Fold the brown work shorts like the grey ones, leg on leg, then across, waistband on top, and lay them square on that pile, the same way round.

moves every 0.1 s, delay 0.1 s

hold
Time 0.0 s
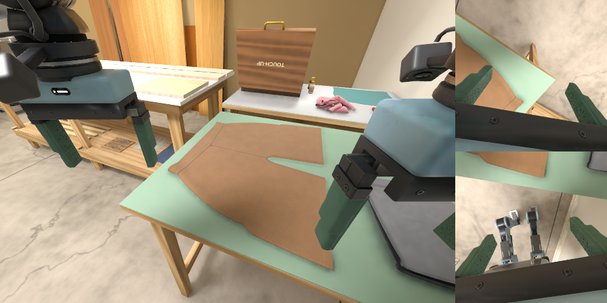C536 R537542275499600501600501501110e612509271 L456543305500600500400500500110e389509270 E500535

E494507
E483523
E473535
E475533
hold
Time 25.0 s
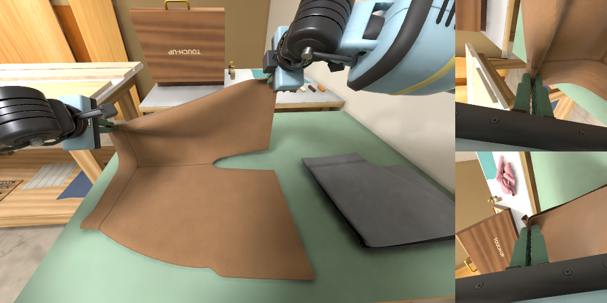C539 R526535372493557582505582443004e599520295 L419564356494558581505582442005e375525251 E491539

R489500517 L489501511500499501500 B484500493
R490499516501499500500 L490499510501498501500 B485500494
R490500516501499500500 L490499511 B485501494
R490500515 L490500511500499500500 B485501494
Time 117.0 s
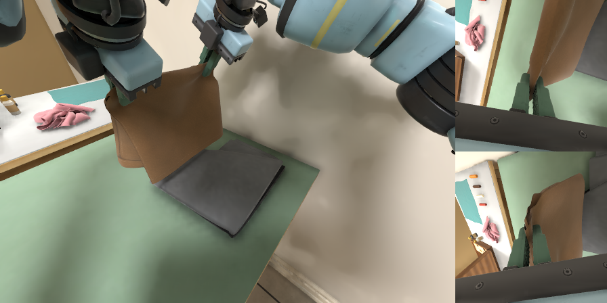C539 R483529366452578540567562459008e567516302 L456529323459577548567562459007e408498265 E491539

hold
hold
hold
hold
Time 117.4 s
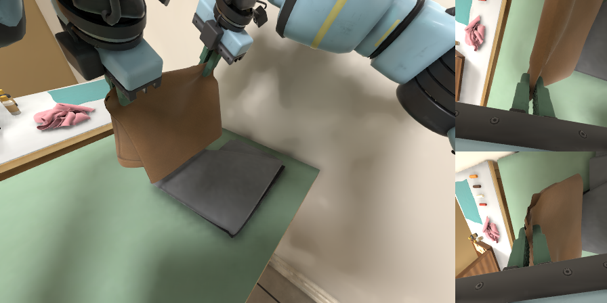C539 R483529366452578540567562459008e567516302 L456529323459577548567562459007e408498265 E491539

hold
hold
hold
R499500505 L499500505
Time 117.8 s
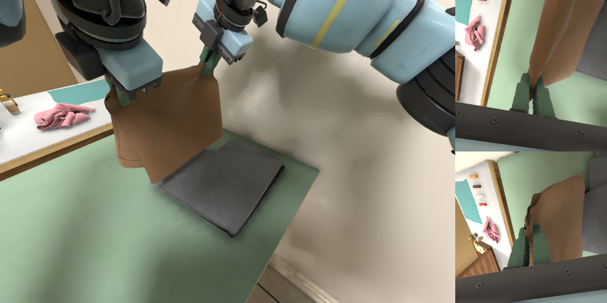C539 R483529366452578540567562459008e567516302 L456529323459577548567562459007e408498265 E491539

R499501511501501501500 L497501511501501502500
R498503514501502502500 L496503515
R497505515502501502500 L496505516501501502500
R496506515502501502500 L495506515502501502500
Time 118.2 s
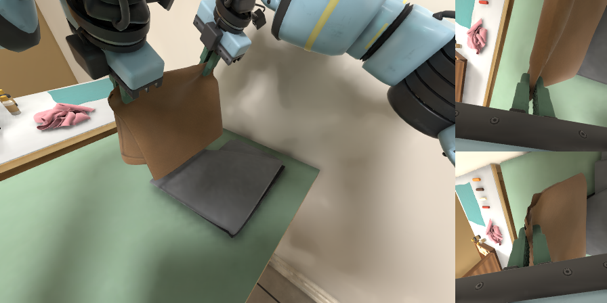C539 R482530371452577541565563458008e565517303 L455530328458576549565563458007e409499266 E491539

R495508513502501502500 L494508513502501502500
R494510511501500502500 L494510511502500502500
R495511509501500502500 L494510509501500502500
R496510507 L496510507
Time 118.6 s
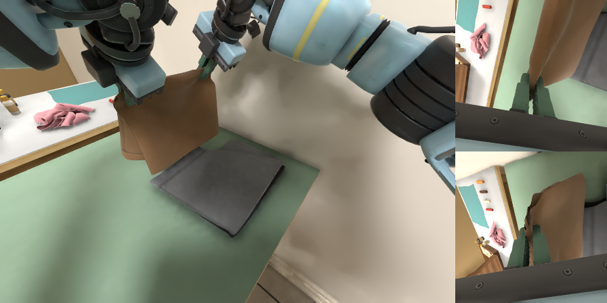C539 R480534376450575543563566459008e562520303 L452534333456574551563566459007e409501268 E491539

R497510504501500501500 L497510504501500501500
R501508500 L501508499
R506504496500500500500 L506504495500500500500
R511502493499500499500 L511502493500500499500
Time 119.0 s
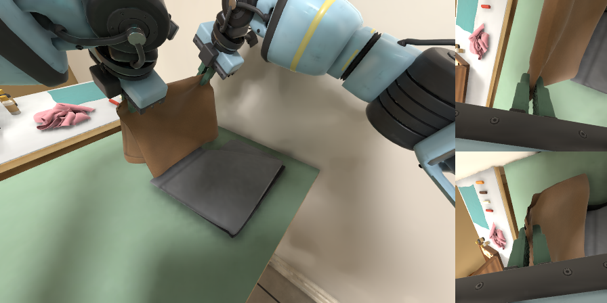C539 R480538377449574544562567460008e562522304 L452538334455573551563567459007e408504269 E491539

R512503492 L512503492499500499500
R513504491499500499500 L513504491499500499500
R514505491499500498500 L514505491499500499500
R515505490499500498500 L515505490499500498500
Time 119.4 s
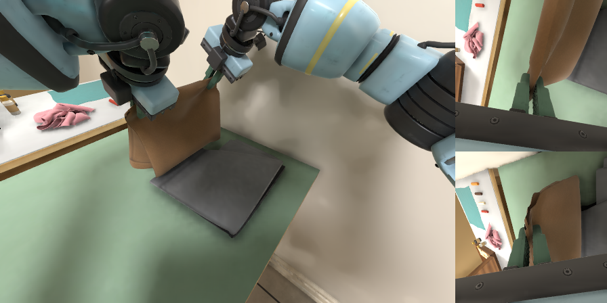C539 R484539374450575543563565459008e569523304 L456540331457575551564565459007e410504270 E491539

R516505489499500498500 L515505490499500498500
R516505490499500498500 L515505490499500499500
R515506490499500498500 L515505490499500499500
R513507491498500498500 L514506491499500498500
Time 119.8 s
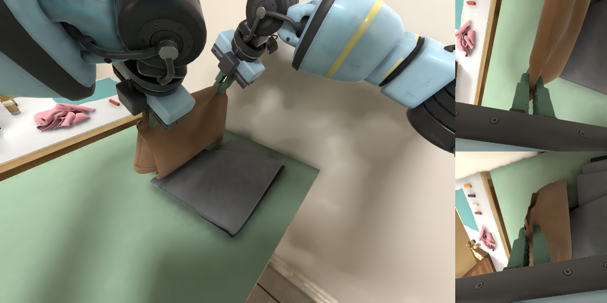C539 R492542369453578542566563458008e577524304 L464542327459577549565563458007e413504272 E491539

R512508492498500498500 L512508492499500497500
R511509493499500498500 L511509493499500497500
R509509494499500498500 L509509494498500498500
R507508495498500498500 L508508495498500498500e503500501
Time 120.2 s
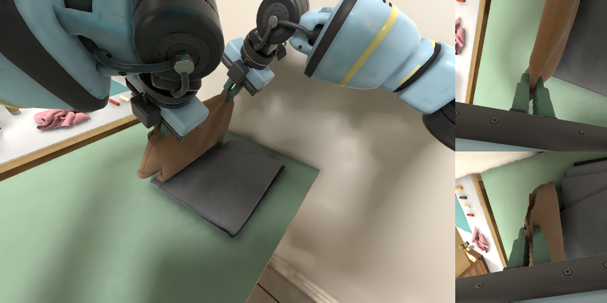C539 R497546366455580540567560457008e583525303 L469546323462579548568559457007e416505273 E491539

R505507496499500498500 L506507496
R503504498 L503504498500500499500
hold
R500500500499500500500
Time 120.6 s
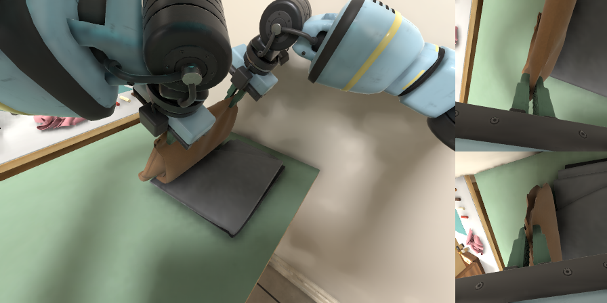C539 R499548365457581539569558456008e585526303 L471549322463580547569557456007e417505274 E491539

hold
hold
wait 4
Re501488497
Re501477494
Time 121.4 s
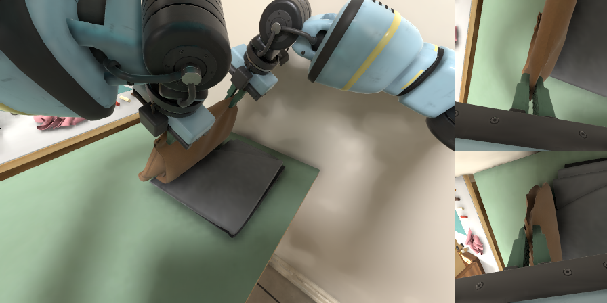C539 R499548365457582538569557455008e585526303 L471549322463580547569557456007e417505274 E491539

Re502476492
Re500479493
Re499478492
R500500499e497477492
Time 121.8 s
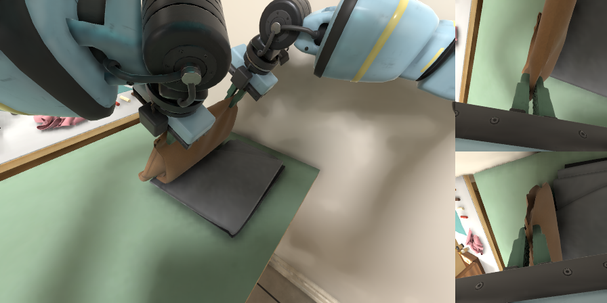C539 R499548365457581538569558455008e585516300 L471549322463580547569557456007e417505274 E491539

Re496479492 L500500499
Re494478491
Re494480491
R501500500e492481492
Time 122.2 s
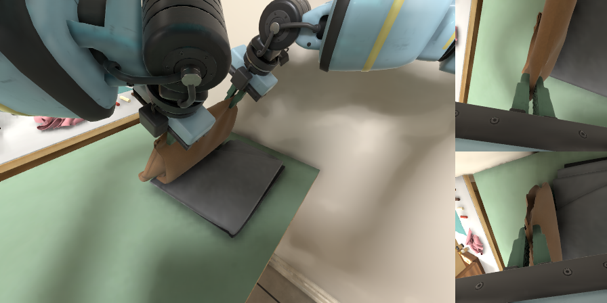C539 R499548365457581538569558456008e584507296 L471549322463580547569557456007e417505274 E491539

Re491481491
Re490483492
hold
hold
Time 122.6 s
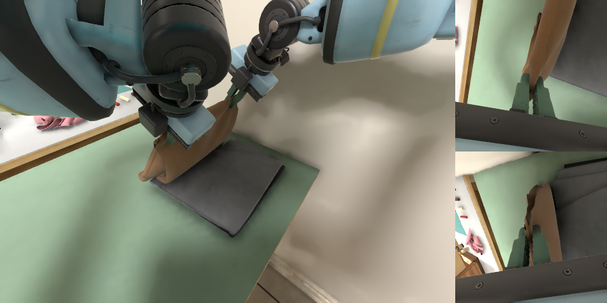C539 R499548365457581539569558456008e580499292 L471549322463580547569557456007e417505274 E491539

hold
hold
hold
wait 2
R505501497 L505502498
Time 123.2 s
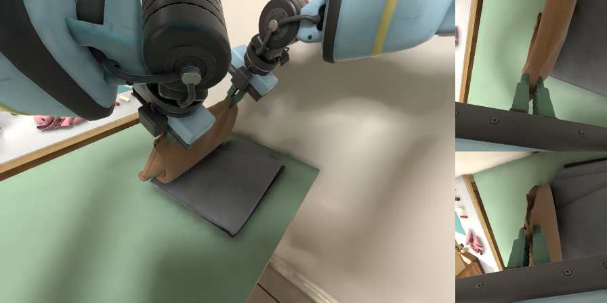C539 R499548365457581539569557456008e580498292 L471549322463580547569557456007e417505274 E491539

R510503495 L510504495
R514505494e518506499 L514505493
R514507493e521510500 L515506493500500501500
R515509492500500501500e523511499 L515508493
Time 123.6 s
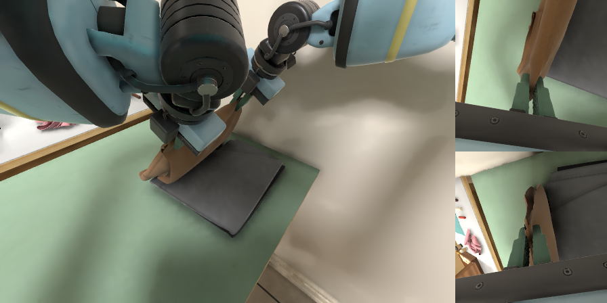C539 R503550363457581539569558456008e585499291 L475551320463580547569558456007e420506275 E491539

R515510491e523511498 L515510492501500501500
R514512491501500501500e522513499 L514512491
R513514492e521515499 L513514491
R512516492500500501500e521517499 L513517492501500501500
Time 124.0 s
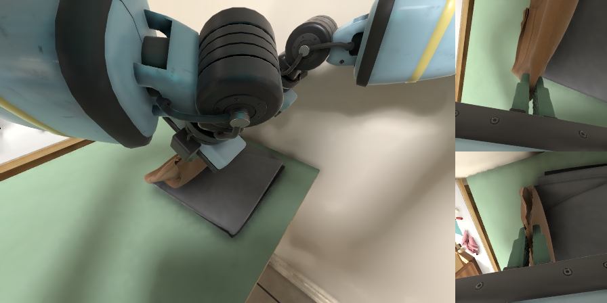C539 R510555359455580539568559456008e595504291 L482556316462579547568559456007e426507277 E491539

R512519492500500501500e520518499 L512519493501500502500
R511520492501500501500e519519499 L512520493
R511522492501500501500e519522499 L511521493501501501500
R510521493e516520499 L510521493
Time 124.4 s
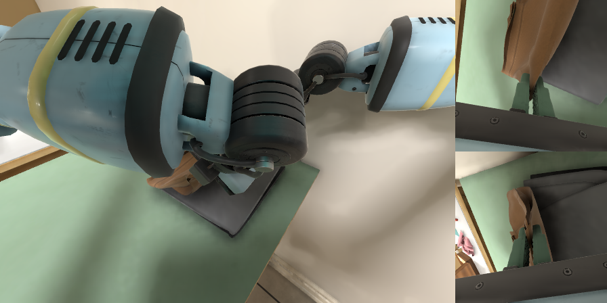C539 R515564356454579540567561457008e603512291 L487564313460578548567561457007e432510279 E491539

R509520494500500501500 L509520493
R508520494 L508520494e512504502
R507519495 L508519495e513497499
R506518496 L507517496e511497499
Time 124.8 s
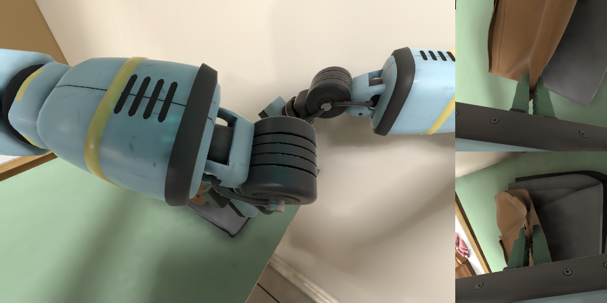C539 R519573353453579540566562457008e610519290 L491574310460577549566562457007e437513281 E491539

R505515496 L505515497
R505514496 L504514497
R504512497 L504512497
R502507499
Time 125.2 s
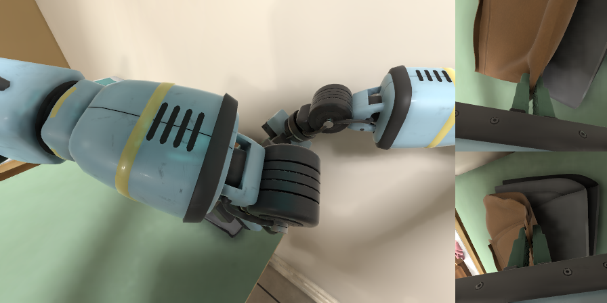C539 R521580352453579540566561457008e612522289 L493580309460577549566561457007e441514281 E491539

L500502500
hold
L500500500
L500499501
R497500503 L498500503500499500500 B498501497
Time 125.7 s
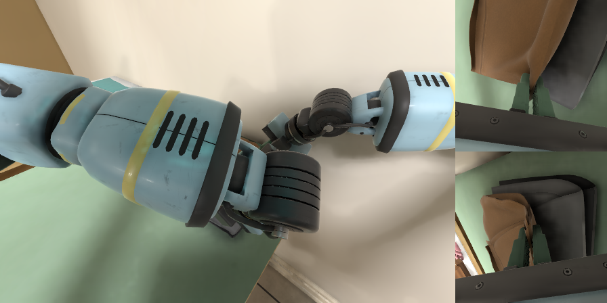C539 R522581351453579540566562457008e612523289 L494581309460577549566561457007e442515282 E491539

R492500507500498500500 L494500505500498500500 B495502492
R487500510500497500500 L491500507500497500500 B492504487
R485500511500497500500 L490499509500497500500 B490505484
R485500512500497500500 L489500509500497500500 B489505484
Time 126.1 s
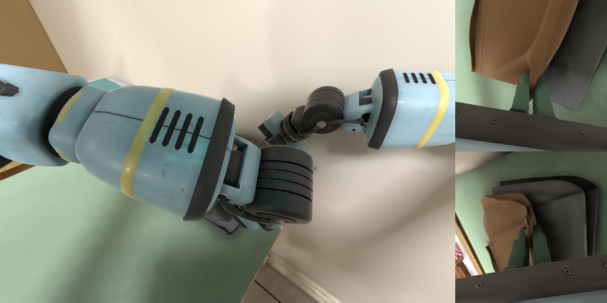C539 R518581354452579539567561458008e609524292 L491581311459578548567561459007e440515282 E491539

R487499510501497500500 L490500507500497500500 B490504486
R491500507 L494500505 B493502490
R496500504500499500500 L497500503
R499501502
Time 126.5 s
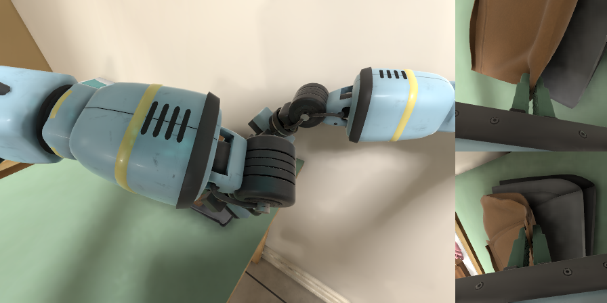C539 R513581359451578538569562462008e603525296 L488581314457578546569561461007e437515282 E491539

hold
hold
hold
hold
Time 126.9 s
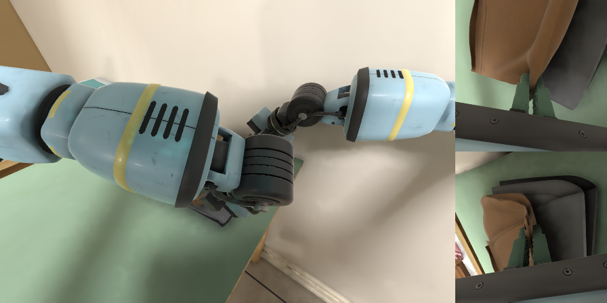C539 R512581359451579537569562462008e603525295 L487581314457578546569561461007e437515282 E491539

hold
hold
R496493502 L496493502
R492486505 L492486505
R489482506 L489482506
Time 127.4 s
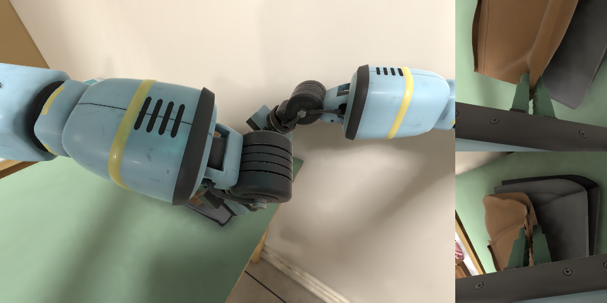C539 R511579359450578537569562462008e602525296 L486579315457578546569561461007e436515282 E491539

R488481507 L488481507
R487477509 L486478508
R485476509 L485475509
R484475510 L484475510
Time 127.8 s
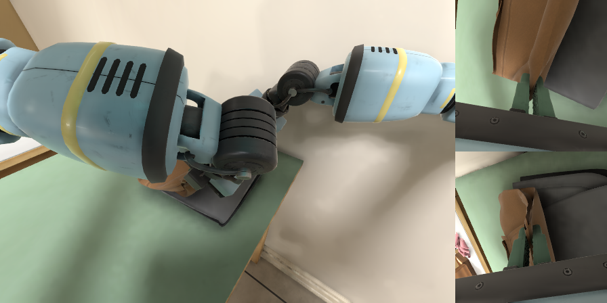C539 R506571362451579537569561462008e597522297 L481571318457578546569561461007e430510280 E491539

R483474511 L483474511
R482474512 L482474511
R481474512e474488504 L480473511
R480473513 L479473512
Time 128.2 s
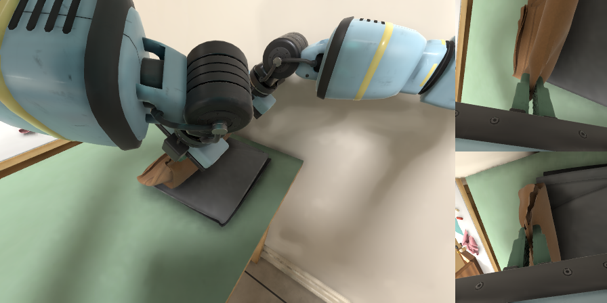C539 R498558367450579537569561462008e588518300 L473558323457578546569561461007e423506276 E491539

R480473513 L480474511
R481474513 L481474512
R481475512 L481475512
R482476512 L481476511
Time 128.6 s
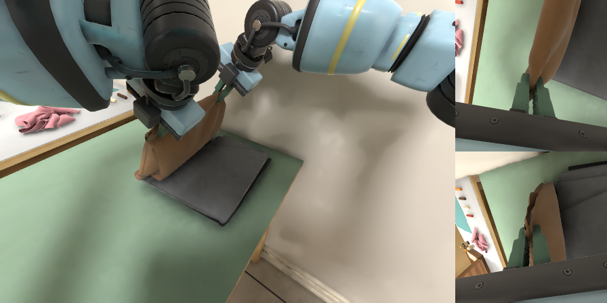C539 R489546373451579537569561461008e575514301 L464547328457578546569561461007e417502272 E491539

R482477511 L482477510e493490491
R484479510501501500500 L484479509
R485480509 L486481508
R488483509 L488483508
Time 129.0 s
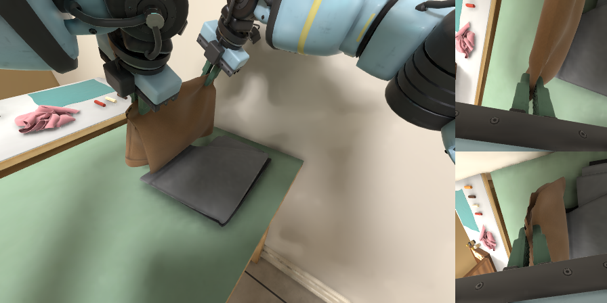C539 R481537377451579537569561461008e561513301 L456537333457578546569561461007e413499269 E491539

R490487507 L489486506
R494492504 L494492503
hold
L501499500501500501500
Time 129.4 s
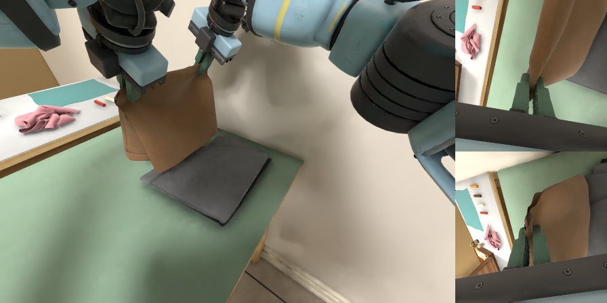C539 R478532379451579537569561461008e549513299 L453533335457578546569561461007e412498267 E491539

hold
hold
hold
L500500500
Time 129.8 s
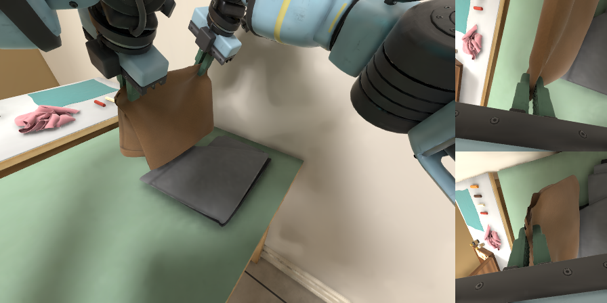C539 R478532379451579538569562461008e549513299 L453532335457577546569562461007e412498267 E491539

hold
hold
hold
hold
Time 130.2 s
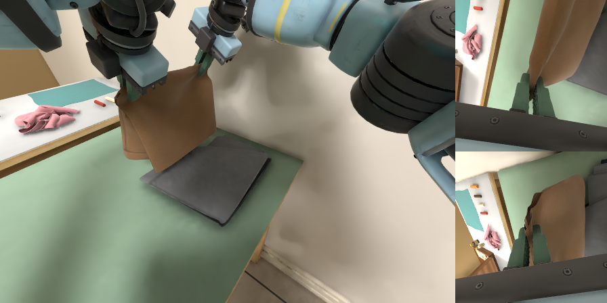C539 R478532379451579538569562461008e549513299 L453533335457577546569562461007e412498267 E491539

hold
hold
hold
hold
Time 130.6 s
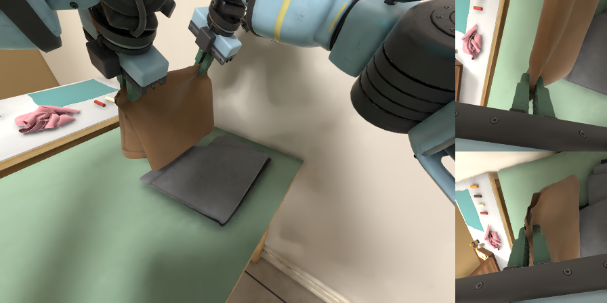C539 R478532379451579538569562461008e549513299 L453533335457577546569562461007e412498267 E491539

hold
hold
hold
hold
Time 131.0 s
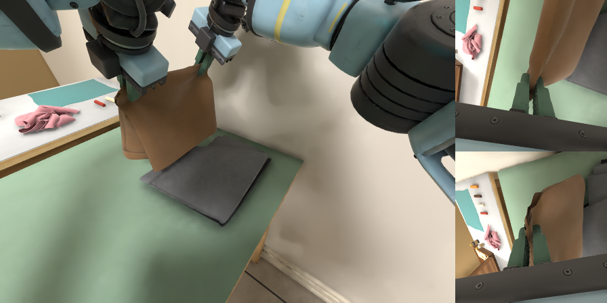C539 R478532379451579538569562461008e549513299 L453533335457577546569562461007e412498267 E491539

hold
hold
hold
hold
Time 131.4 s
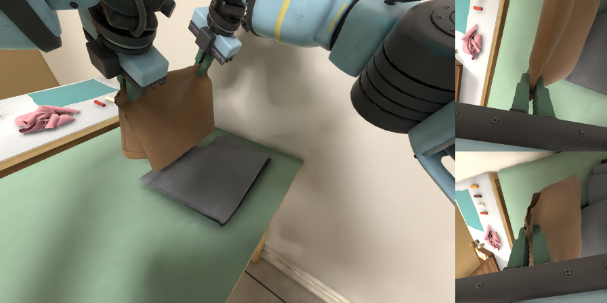C539 R478532379451579538569562461008e549513299 L453533335457577546569562461007e412498267 E491539

hold
hold
hold
hold
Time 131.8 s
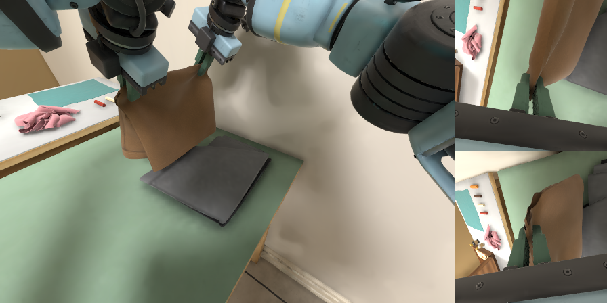C539 R478532379451579538569562461008e549513299 L453533335457577546569562461007e412498267 E491539

hold
hold
hold
hold
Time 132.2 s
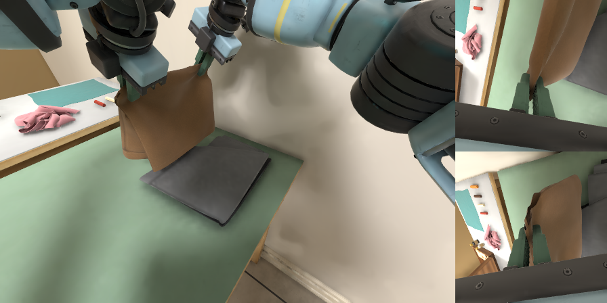C539 R478532379451579538569562461008e549513299 L453533335457577546569562461007e412498267 E491539

hold
hold
hold
hold
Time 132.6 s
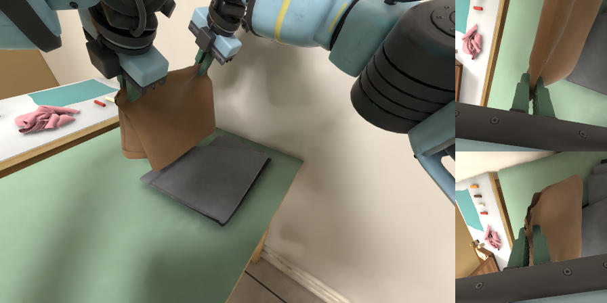C539 R478532379451579538569562461008e549513299 L453533335457577546569562461007e412498267 E491539

hold
hold
hold
hold
